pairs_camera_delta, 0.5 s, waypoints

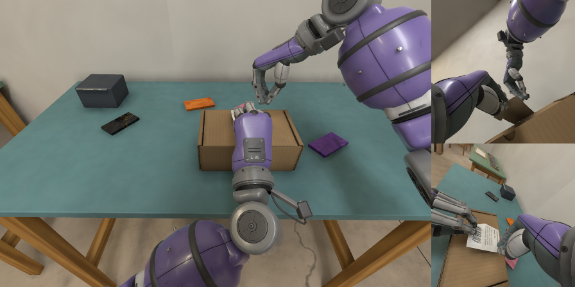R 117 -106 485, 0 75 67, -85 -35 40, 0, tips 15 42 123, 21 52 125, 4 49 125, -12 51 122. L 75 -50 434, 0 -40 92, 0 92 40, 0, tips 15 -43 124, 21 -53 125, 5 -54 125, -12 -47 121. Base. Head 0 42. Camera 384, 0 -74 -67

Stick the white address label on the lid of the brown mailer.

R: position x=-36 y=+22 z=+20 rotation rx=+0.6 ry=-0.1 rz=+0.1 thumb thumb_x=+0 thumb_y=+3 thumb_z=-1 index index_x=+0 index_y=-2 index_z=-1 middle middle_x=+0 middle_y=-1 middle_z=+0 ring ring_x=+0 ring_y=+0 ring_z=+0 | L: position x=+0 y=+14 z=+5 rotation rx=-0.4 ry=+0.2 rz=+0.1 grip=+1 thumb thumb_x=+2 thumb_y=-14 thumb_z=-5 index index_x=-1 index_y=+11 index_z=-5 middle middle_x=+0 middle_y=+5 middle_z=-2 ring ring_x=-1 ring_y=-1 ring_z=+0 | base forward=+0 left=+0 turn_left=+0.0
